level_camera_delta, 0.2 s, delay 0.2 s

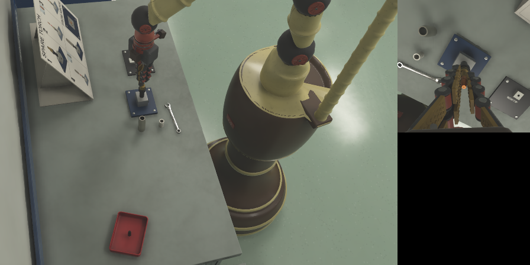R -18 1273 1015, 0 100 0, -76 0 65, 9. Base. Camera 1432, 12 84 53, 99 -14 0

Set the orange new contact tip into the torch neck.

R497501505500612500491 B500500500
